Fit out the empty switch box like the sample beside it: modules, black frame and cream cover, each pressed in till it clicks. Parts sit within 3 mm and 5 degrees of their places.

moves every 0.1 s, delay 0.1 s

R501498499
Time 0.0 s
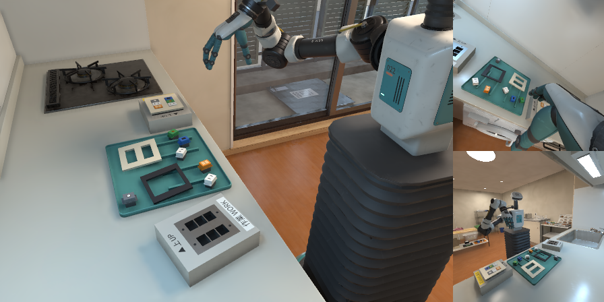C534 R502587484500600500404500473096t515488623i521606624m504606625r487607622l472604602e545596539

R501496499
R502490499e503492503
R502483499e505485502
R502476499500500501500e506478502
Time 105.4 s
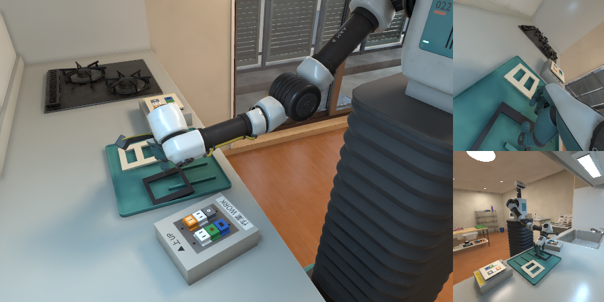C534 R455640435505600508455495589022t516520607i517569607m506543574r490540566l479539559e541589435

R501507499i500501500
R501513498
R501518498i500498499
R501519500t500499500i500500501
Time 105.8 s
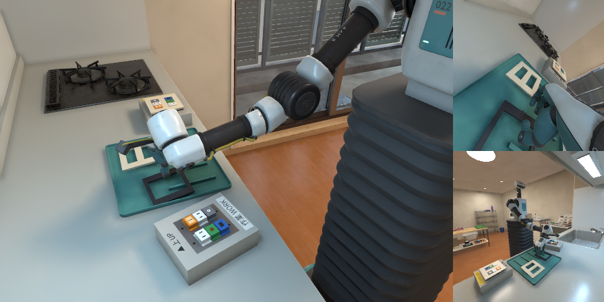C534 R455644435505600508456495589018t517523606i517570607m506543574r490540566l479539559e541588434

R502515501t500500501i500501500
R502510501t500501500i500501500
R502505500t500501500
R502502500
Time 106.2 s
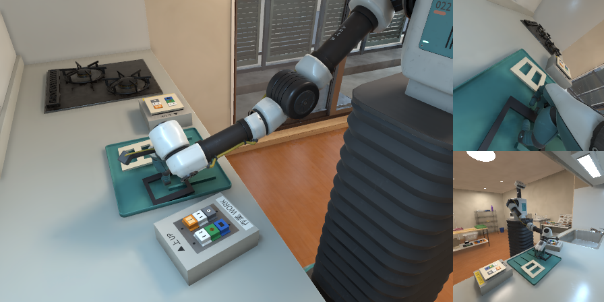C534 R455651435505600508456495589018t517524606i517570608m506543574r490540566l479539559e540587433

hold
hold
Rt500502500i500498500
Rt500505500i500495500
hold
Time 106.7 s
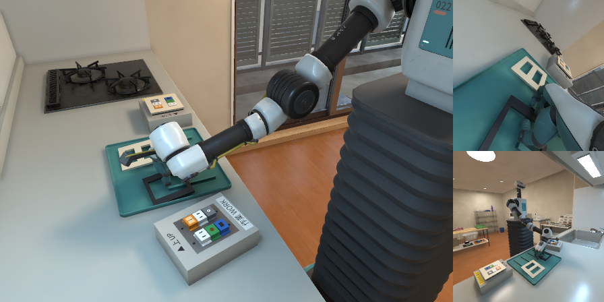C534 R455652435505600508456495589016t517525606i517569608m506543574r490540566l479539559e539586433

Ri500495500
Ri501495500m500500501
Rt501501500i501495500
Rt501502500i501495500
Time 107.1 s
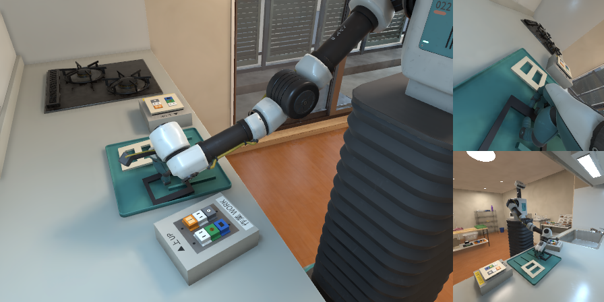C534 R455651435505600508456495589009t517529606i518563608m506543574r490540566l479539559e539586433

Rt500500499i500499500
Rt500501499i500498498m500500499r500500499
Rt500504498i501496497m501500497r500500497l501500498
Rt500505498i501495497
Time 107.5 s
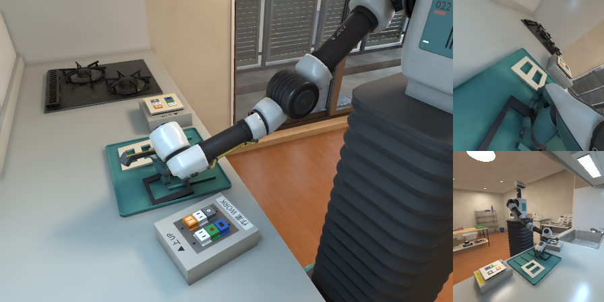C534 R455652435505600508456495589008t518529606i518562608m506543574r490540566l479539559e539586433

Rt500505498i501494498m500500497r500500497l501501497
Rm500500497r500500497
Rm500500497l501500497
Rm500500497r500500497l500500498
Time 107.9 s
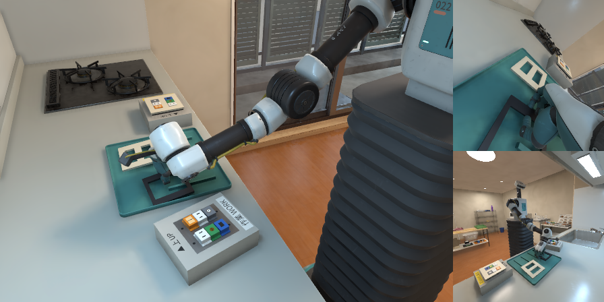C534 R455652435505600508456495589006t518531606i518562608m506543570r490540562l479540556e539586433

hold
Rm500500497r500501497l500500498
hold
R501497500m500500497r500501498l500501498
R501495500
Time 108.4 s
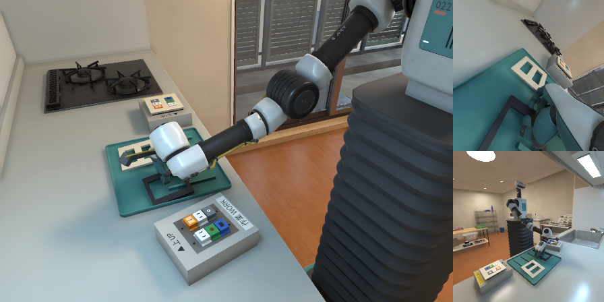C534 R455651435505600508456495589006t518531606i518562608m506543566r490541558l479539553e539586433

R501493500
R502491500m500501499r500501499l500501499
R502489500
R502488500
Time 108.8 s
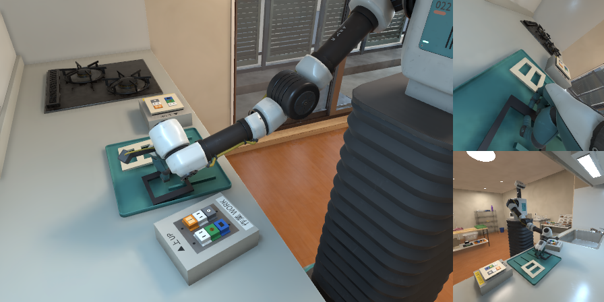C534 R455649435505600508455495589007t518531606i518562608m506544564r490542557l478541552e540587434

R501487500m500501499r499501499
R501483500
R501478500
R502469500
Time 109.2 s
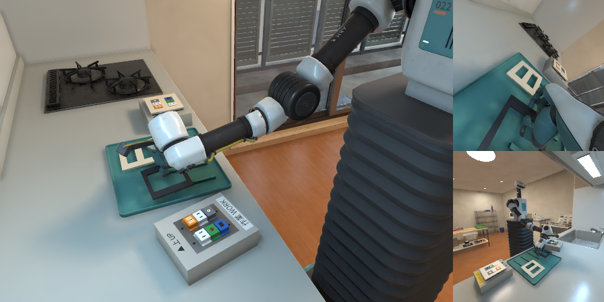C534 R455644435505600508456495589007t518531606i518562608m506545563r490542556l478541551e541588434

R502461499
R502459499
R501463500
R501472500
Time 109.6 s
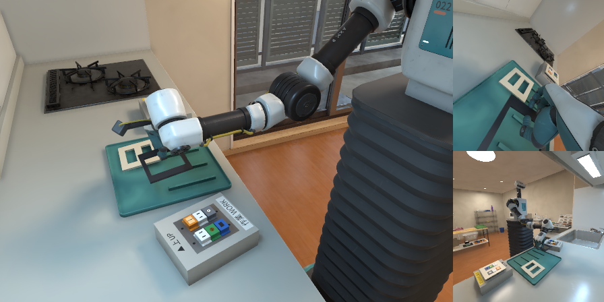C534 R456629435505600508455495589007t518531606i518562608m506545563r490542556l478541551e541589435

R501483500
hold
hold
R502498499
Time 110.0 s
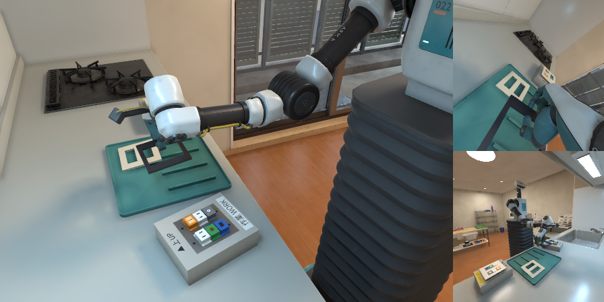C534 R455624436505600508455495589007t518531606i518562608m506545563r490542556l478541551e540588435

hold
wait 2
R501498500 B500500502
B500499510
B499498523
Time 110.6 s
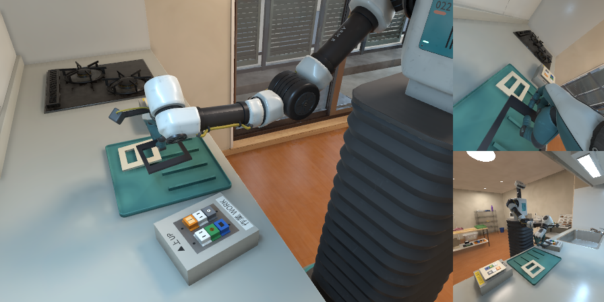C534 R456624435505600508455495589007t518531606i518562608m506545563r490542556l478541551e540588434

B499497538
B499496551
B499494561
B498494568
